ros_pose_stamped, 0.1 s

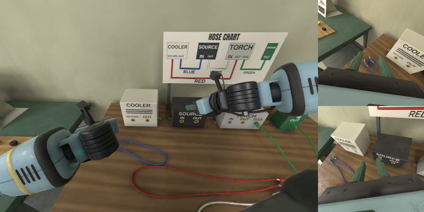R 515 -291 1078, 75 16 -64, 20 -98 0, 32. L 562 82 1044, 83 20 -52, 20 -98 -5, 48. Base. Head -19 37. Camera 160 -28 1395, 76 -25 -60, -32 -95 0
right_pose: {position: {x: 0.5153, y: -0.2908, z: 1.0784}, orientation: {x: -0.900, y: -0.092, z: -0.424, w: 0.046}}
right_gripper: {position: 0.0325}
left_pose: {position: {x: 0.5616, y: 0.0819, z: 1.0439}, orientation: {x: -0.867, y: -0.075, z: -0.487, w: 0.072}}
left_gripper: {position: 0.0481}
base: {forward: 0.0000, left: 0.0000, turn_left: 0.000}
head: {pan: -0.323, tilt: 0.645}

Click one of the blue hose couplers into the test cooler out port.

right_pose: {position: {x: 0.5152, y: -0.2910, z: 1.0789}, orientation: {x: -0.899, y: -0.092, z: -0.425, w: 0.046}}
left_pose: {position: {x: 0.5629, y: 0.0730, z: 1.0183}, orientation: {x: -0.866, y: -0.149, z: -0.467, w: 0.100}}
left_gripper: {position: 0.0441}
